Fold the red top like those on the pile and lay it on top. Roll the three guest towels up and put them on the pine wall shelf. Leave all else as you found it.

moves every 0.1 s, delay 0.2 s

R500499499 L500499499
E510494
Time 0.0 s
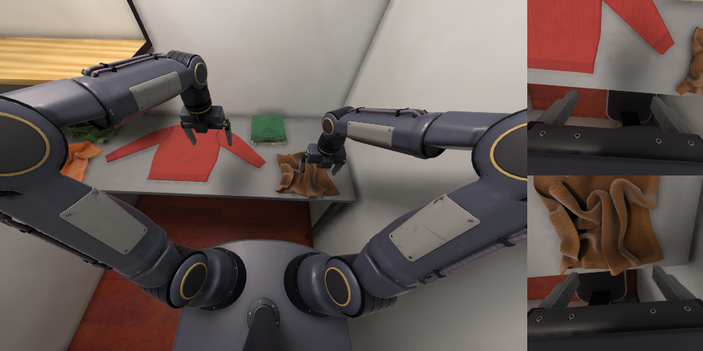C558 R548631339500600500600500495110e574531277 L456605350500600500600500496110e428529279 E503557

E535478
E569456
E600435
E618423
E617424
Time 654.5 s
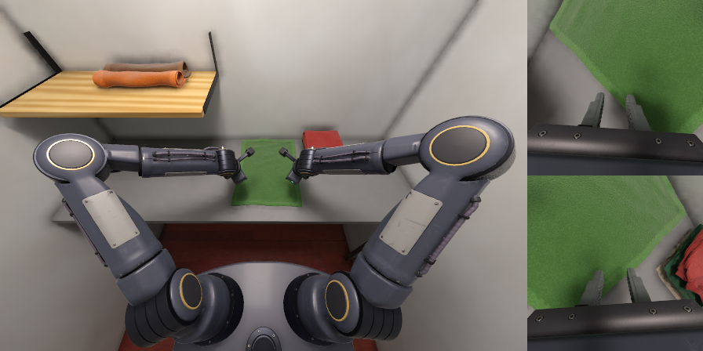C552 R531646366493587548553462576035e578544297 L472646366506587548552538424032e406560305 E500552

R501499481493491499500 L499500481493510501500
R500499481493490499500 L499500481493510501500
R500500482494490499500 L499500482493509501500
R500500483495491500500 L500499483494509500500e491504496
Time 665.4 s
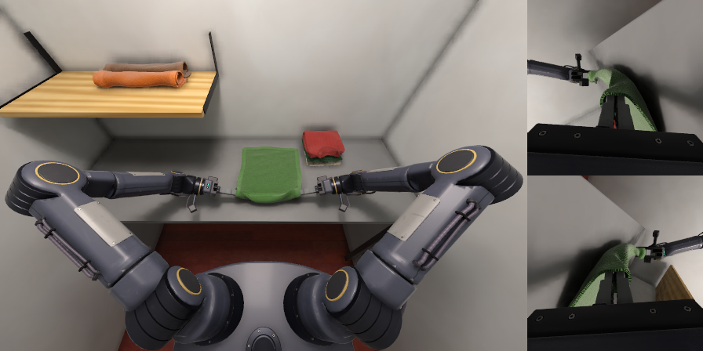C552 R533648344407536500465409476004e599562301 L473647343595533500468592521003e392569299 E500552

R500500501464516499500 L501500500464485501500e509492504
R500502501464518498500 L501501499465483502500
R500503501467521497500 L501503499467481503500
R500504501471521496500 L500505499472481504500
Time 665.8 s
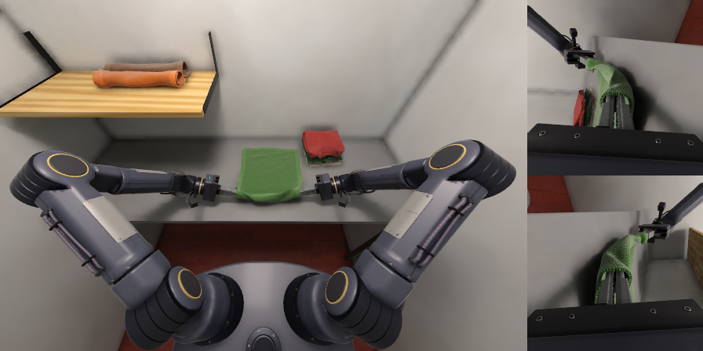C552 R533648345407537502465412531002e595560303 L473648344594534503469589466003e396565300 E500552

R500504500478519496500 L500506499479483505500
R500505499483516496500 L500506499484485505500
R500507498486515496500 L500507499486486505500
R500508499488514495500 L499509499488486506500
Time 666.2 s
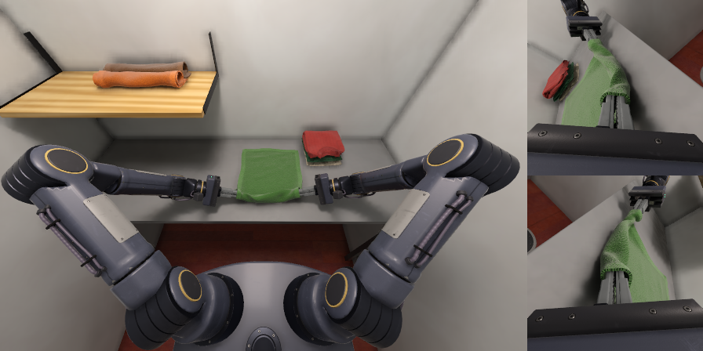C552 R533650346411544512473428564002e592555301 L473650344590541512476572435003e399560299 E500552

R501510498489513495500 L500510498490487506500
R500511498491512495500 L501511498491487507500
R500511498493511494500 L500511498493488507500
R500511498495510494500 L500511498494489507500
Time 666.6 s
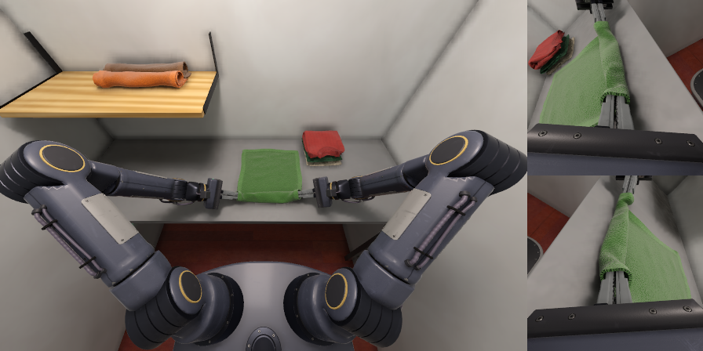C552 R533654345417552521484442580002e589553300 L473654343584550521485559421003e401557298 E500552

R500507497497506496500 L500507498497493505500
hold
L499500499
hold
